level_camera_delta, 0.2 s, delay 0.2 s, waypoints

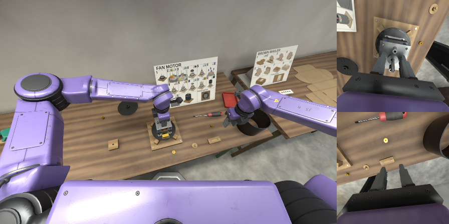R 315 544 277, 0 100 0, 99 0 13, 36. L -29 550 296, 0 100 1, 26 1 -97, 38. Base. Head 0 57. Camera 714, 0 84 54, 100 0 0

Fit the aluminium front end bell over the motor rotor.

R424529472500448500500 L499479500499499499500 B500500500 E500499
